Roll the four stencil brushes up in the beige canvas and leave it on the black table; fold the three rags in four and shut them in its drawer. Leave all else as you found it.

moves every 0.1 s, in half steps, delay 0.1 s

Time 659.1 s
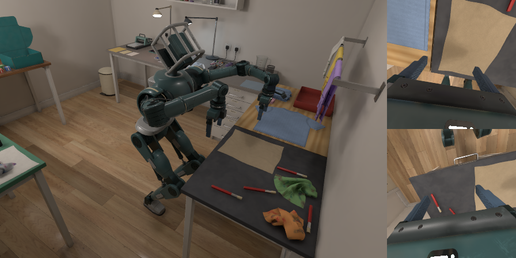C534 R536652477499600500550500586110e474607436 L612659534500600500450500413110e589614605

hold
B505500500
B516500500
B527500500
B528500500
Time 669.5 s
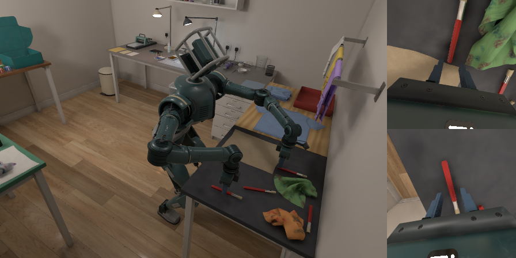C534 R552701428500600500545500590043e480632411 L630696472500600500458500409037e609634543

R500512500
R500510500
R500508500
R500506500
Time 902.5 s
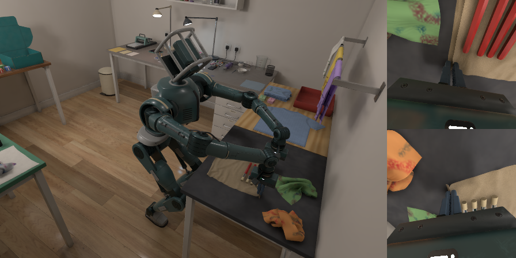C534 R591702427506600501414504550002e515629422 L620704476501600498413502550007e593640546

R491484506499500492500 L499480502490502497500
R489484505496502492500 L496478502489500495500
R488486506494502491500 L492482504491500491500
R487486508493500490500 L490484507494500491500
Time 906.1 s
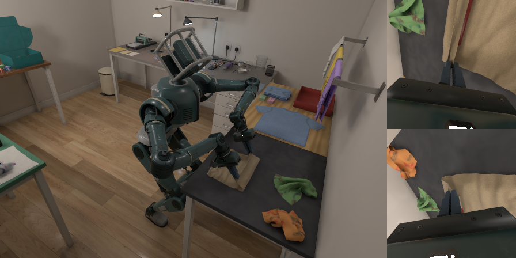C534 R566694442552582476429557542002e483641405 L595694491546582467429557542006e600630575

hold
R497504500 L497504500498500499500
R496510502498500499500e497516500 L496508502
R495516504e497522500 L495512504
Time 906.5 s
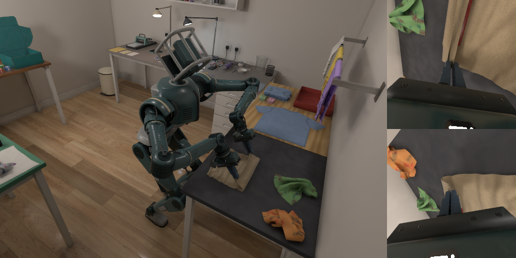C534 R565695443552582476429557541002e482643405 L595695491547582467429557542006e600631575

R496518502e497518500 L495514504498500499500
R497518500e499516502 L497516500
R500518500e499518502 L500516500
R501518498 L501516498
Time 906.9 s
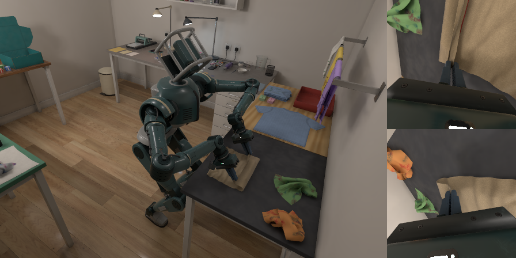C534 R565699443552582475429558541002e482647405 L594698491547581466430558541006e600633575

R501516498 L501516498
R503512500 L501512498
R503508500e500516503 L503508500
R500504500
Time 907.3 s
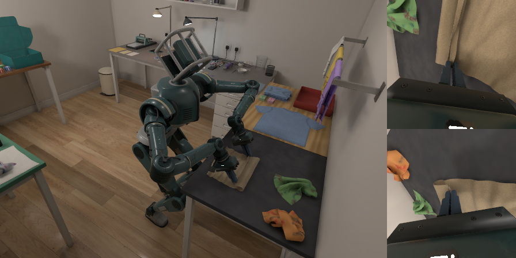C534 R565702443552582475429558541002e482649405 L594701491547581466430558541006e600634574

hold
R500500500
hold
R500500500500500500512 L500500500500500500507
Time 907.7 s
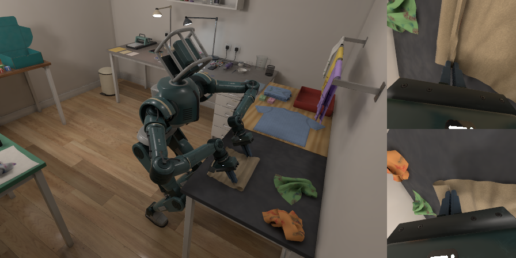C534 R565702443552582475429558541002e482650405 L594701491547581466430558541006e600635574

R499498502 L499498502
R499496502500500500512e497508500 L497496500500500500506
R497494500e496512502 L497494500
R494494501e497502500 L496494502
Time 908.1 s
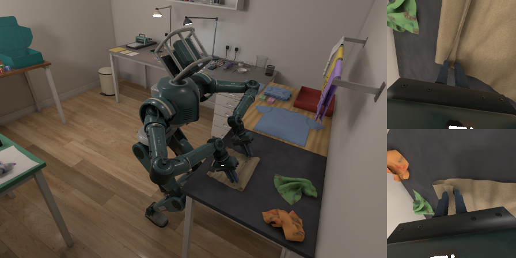C534 R565701443552582475429558541016e481651405 L594700491547581466430558541016e600634574

R491490506 L491490506
R487484508 L486482509
R481474509 L483472513
R479470509500500500503 L482470514
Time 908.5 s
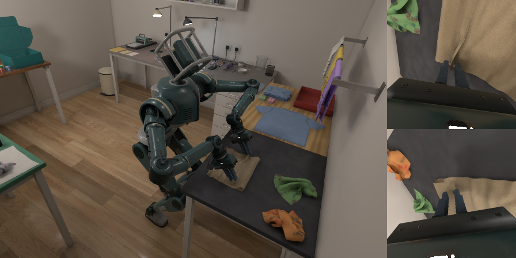C534 R561696445552582475429558541016e480649405 L591695493547581466430558541016e600632575

R485478507 L489480509
hold
L500500500
hold
hold
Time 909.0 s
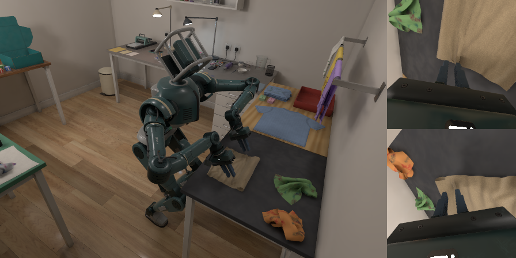C534 R560695445552582475430558541019e479648405 L590694494547581466430558541016e600631576

hold
R491498506504500508509 L490498503504500508512
R481494513508500516500 L479494509511500515500
R472492519511500523500 L469492515515500521500
R465494524515502528500 L463496518519500526500
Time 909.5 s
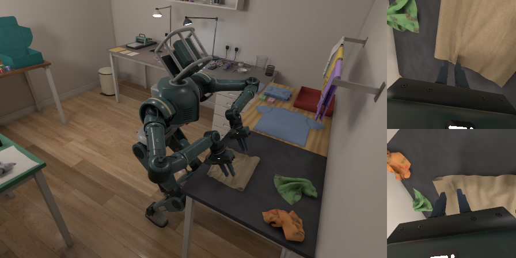C534 R557694448544588480424548544028e481647405 L586693496539588472424548545016e600629576

R461498526515502531500 L460498521519498528500e498486496
R460500525515500531500e512486501 L456500523519498528500
R458504524515500531500 L455502522519500528500
R458508524515502531500 L455508522520500527500
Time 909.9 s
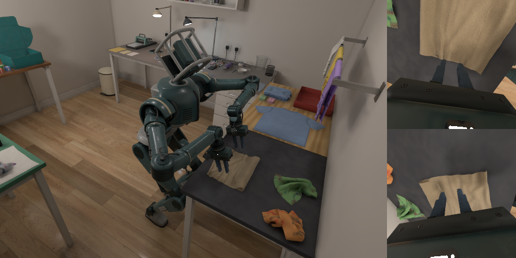C534 R548693453522597490416524549028e483644405 L576693500519597485416524549028e599627575

R462514522513502529500 L456514523520500524500
R464518519511500525500 L460518521518500523500
R471516516509500519500 L468516517514500518500
R480512510505500514500 L478512514509500511500
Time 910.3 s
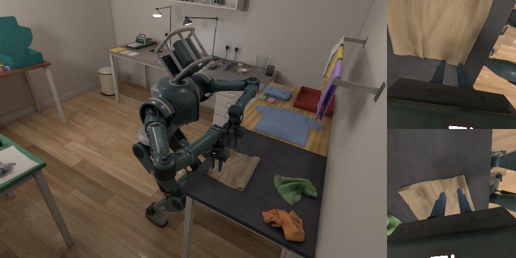C534 R541696457505600498414505550028e485646405 L568696504504600497414505551028e600630572

R491508506503500510500 L490506507504500505500
hold
R500500500500500500500
hold
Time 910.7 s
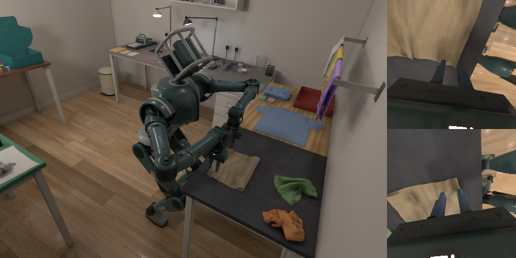C534 R539698458499600500414500551028e486646406 L566697506500600500414500551028e600631572

L500502500
R496500502 L500506500
R489502505 L500510500
R485506507501500498500 L498512499
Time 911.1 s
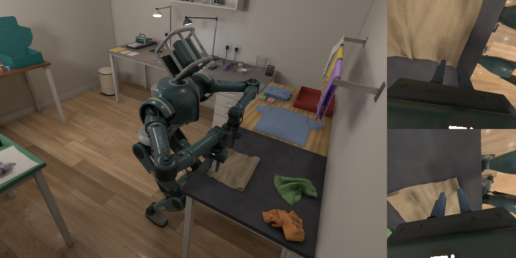C534 R538698459500600500414500551028e485647406 L566697506500600500414500551028e600632572

R484510508 L498514499502498501500
R488516506 L500516500
R496520502 L500516500500500500500
R500520500 L500516500
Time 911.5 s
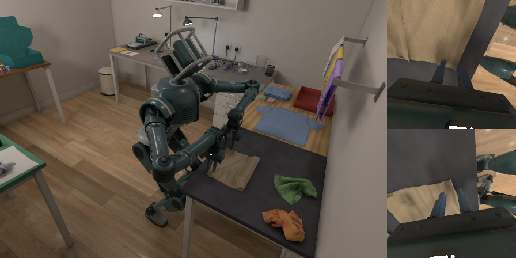C534 R535700460500600500414500551028e483648405 L566701506500600501413499550028e600634571

R500518500 L500514500
R500514500 L500510500
R500510500 L500506500
L500504500
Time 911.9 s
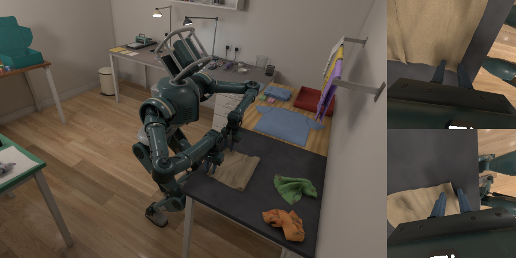C534 R535704460500600500414500550028e483650406 L566704506500600500414500550028e600635571

hold
R500500500
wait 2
R500502500 L500502500
R500504500 L500504500
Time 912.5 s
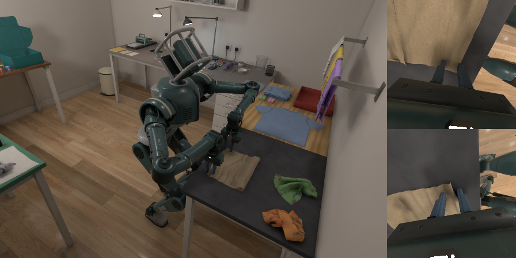C534 R535704460500600500414500550028e483650406 L566704506500600500414500550028e600635571

R500506500 L500506500
R500506500 L500506500
hold
R500506500500500500496 L500506500500500500495
hold
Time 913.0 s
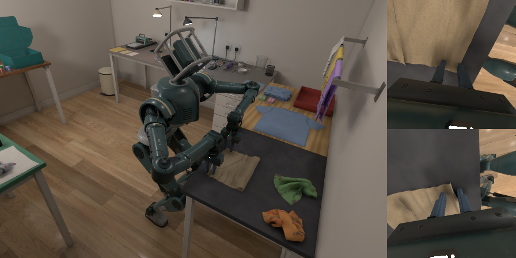C534 R535704460501600500414501550026e483650406 L566704506500600500414500550028e600635571

R501506498502500501492 L503506500500500500490
R501506498 L504504498
R502506497500500503496 L505504496500500500490
R504506495 L505504496500500500493
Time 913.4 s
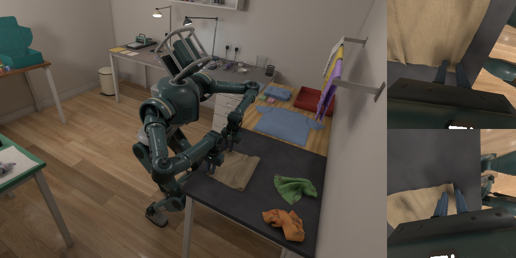C534 R536704460501600500414501550014e483650406 L567704505500600500414500550018e600635571

R504504498499500502496 L507504497500500500491
R505504496 L507506497
R505506496500500500497 L504506498502500501497
L505504496
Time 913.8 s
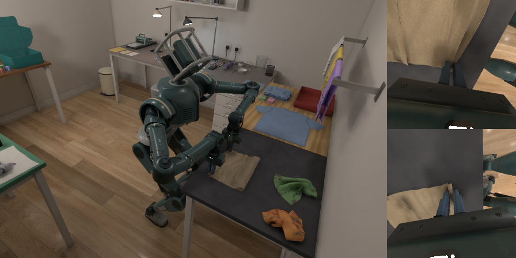C534 R537704459501600499414501551008e484650406 L568704505500600500414500551003e600635571

R504504498 L504504498500500500495
R505504496 L506506499
R505506496 L506506499
L504506498
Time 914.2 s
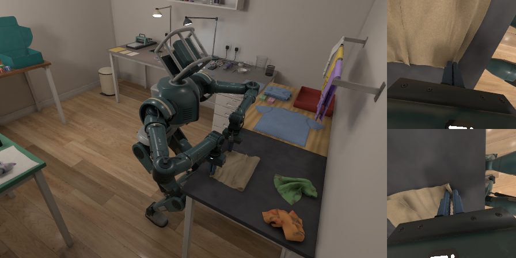C534 R538704458501600500414501550008e484650406 L569704504500600500414500551002e600635571

R501504498
hold
R501506498
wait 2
R508494496504500501500 L499492502498500503500
R514482491508500499500 L499476502494500505500
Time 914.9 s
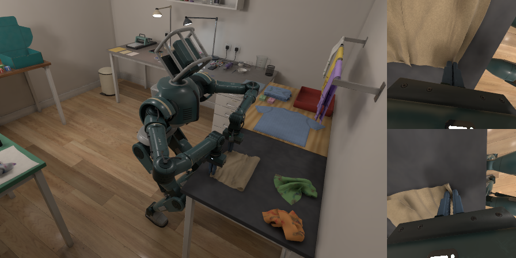C534 R539704458501600501414500550008e484650406 L569704504499600500414500551002e600635572

R520466490506500495500 L503460500492500501500
R521456488 L508452496493500500500
R522452486501500496500 L519454491497500498500
R522452486499500494500 L525456486498500496500
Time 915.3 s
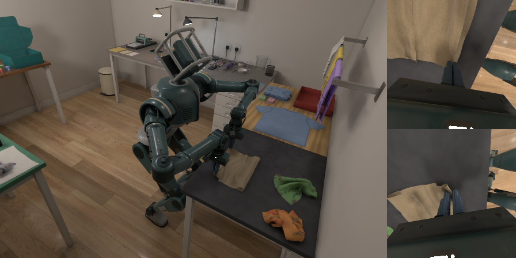C534 R543697456503600504414501551008e484646405 L570695504498600495414501550002e600631575

R526454484498500496500 L527458483498500496500
R529458484497500498500 L531460481498500496500
R536464481498500496500 L535464478498500496500
R538470478498500496500 L538468478498500496500
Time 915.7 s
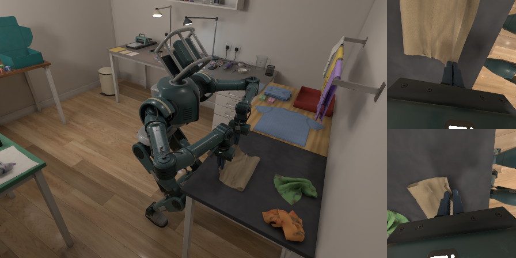C534 R549687452506600502414504550008e487643406 L576686500501600493414505550002e599628574

R540474475498500496500 L542476476498500496500e497484493
R542478476498500496500 L543482474498500496500e497484490
R544482473498500496500 L544484473498500496500
R546486474498500496500 L544488473498500496500
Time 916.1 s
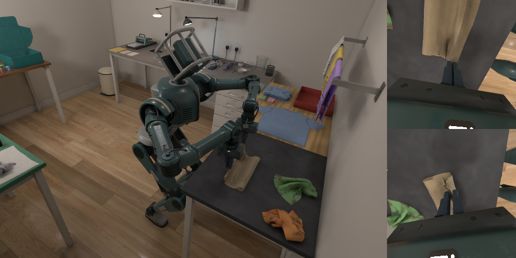C534 R559681446509600501414508550008e491640407 L587680494504600492414508550002e599625572

R546492474498500496500 L547492472
R547498472498500496500 L547496472497500498500
R545502471 L545502471496500495500
R546506474498500496500 L546506474
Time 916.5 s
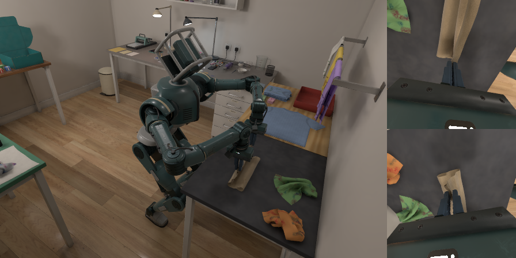C534 R568680441511599500414510550008e496640409 L596679489506599490414510550002e598626568

R547510472496502495500 L546510474498500496500
R545514471 L544516473
R543520474498500496500 L541522473498500496500
R539526476496500495500 L540526475496500495500e497508480
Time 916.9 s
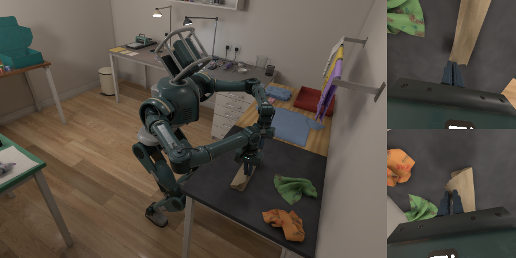C534 R579683434514599498415513551008e501641412 L607683482509599489415513550002e598628563

R534534480496500495500 L535532478496500495500
R531538481498500496500 L531536481496500495500
R526538484 L526540484
R521536488500500497500 L518536488
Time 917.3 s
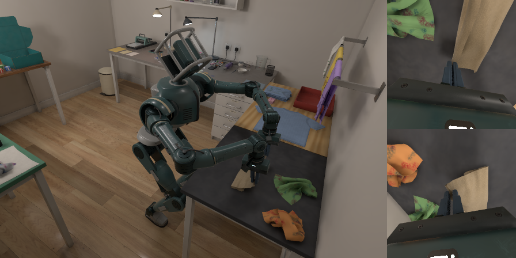C534 R585690430516599496415516550008e504644414 L613690478512598487415517550002e597632559

R515530493 L513530492
R508522496 L508522496
R504512498 L504512498
R501504498
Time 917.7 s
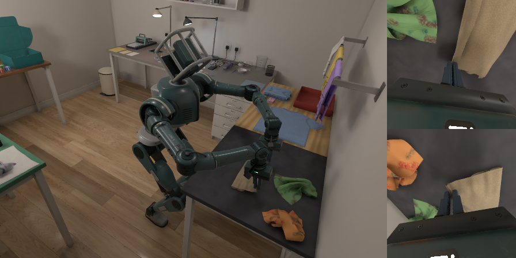C534 R588696429517598496415517550008e505646414 L616696477512598487415517550002e597635558

hold
hold
R504500498498500499500 L502500497498498499500
R508500496 L506502495497498498500
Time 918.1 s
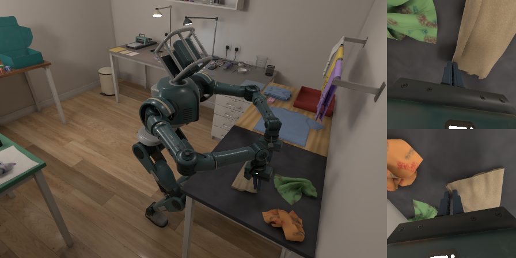C534 R588697429518598496415517550008e506646414 L616696477512598487415517550002e597635558

R514502495498500496500 L509504494496500495500
R516506492496500495500e508494503 L510508493496500495500
R514510491496500495500 L509510494496500495500
R513510492496500495500 L508512496498500496500
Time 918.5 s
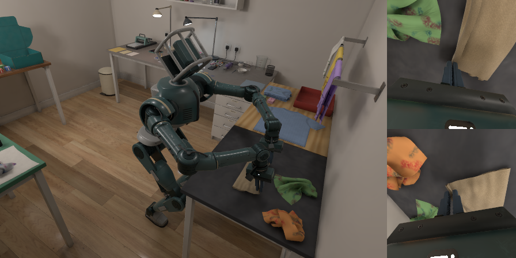C534 R592698427521598494416521550008e507646415 L618697475516597484415522549002e597636557

R509512494498500496500 L505512496498500496500
R508512496 L504512495
R507510497498500499500 L501508498500500497500
R503506500 L503506500
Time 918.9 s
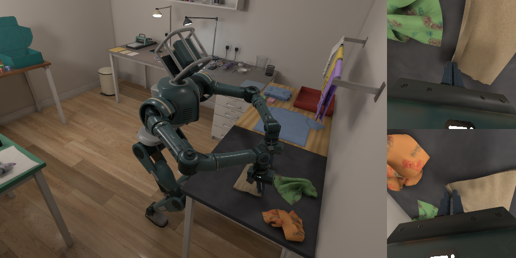C534 R593700426522597492416523549008e507647416 L619700475518597483416524549002e597637557

R501504498500500497500 L502504501498500499500
hold
R500500500
hold
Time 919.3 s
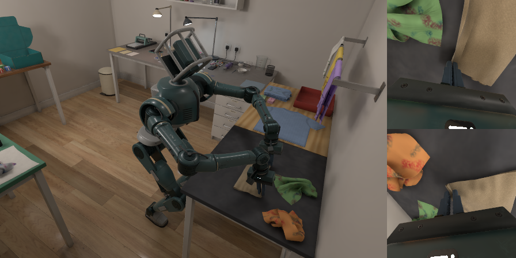C534 R593701426524597492416524549008e507647415 L619700475518597483416525549002e597637558

hold
R503500500500500500508 L501498498500500500514
R504500498500500500516 L502498497500500500522
R504498498 L505498496
R504496498 L504498498
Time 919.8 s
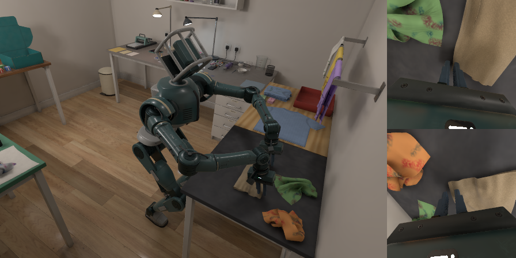C534 R594701426524597492416524549024e507647416 L620700474518597483416525548023e597637557

R504490498 L504492498
R501482498500500500504 L504482498500500500504
R499470502 L499470502
R496466502 L495466504
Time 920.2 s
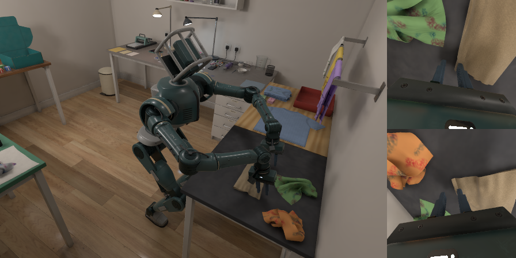C534 R595698425524597492416524549028e508646416 L620697474518597483416524549028e597636557

R496476502 L496476502
R497492500
hold
hold
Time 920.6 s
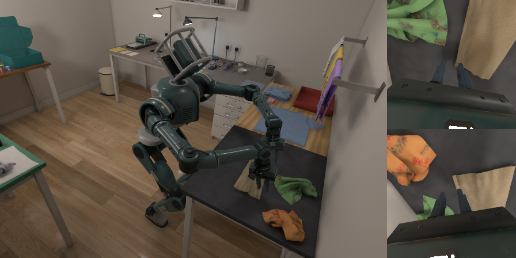C534 R594694426524597492416524549028e507644415 L620693474518597483416524548028e597634557

R490496507503498502540 L493496507500500503540e501488506
R479490512508498506540 L482490514501502508540e503488517
R467486515513498507540 L475486521501502513540
R460488521514498508536 L470488525500502517534
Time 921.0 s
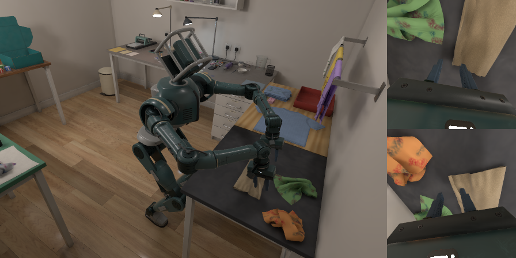C534 R588691428520598499415518550053e505644414 L616691478511598483415518549055e598633560

R456494523516498509500 L466492527502502518500
R455496524516498509500 L463496528502502518500
R455502524514500508500 L462502525500502517500
R456508523513500507500 L465508524499500514500
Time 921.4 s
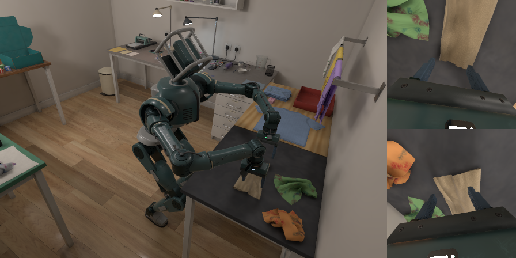C534 R580691433515598509414508550076e499645411 L608690483499599483414508550076e599634566

R462512519513500507500 L468512521499500514500
R466512517511500505500 L473512517499500512500
R475512514508500506500 L479512515499500509500
R483510510506500505500 L486510509501502506500
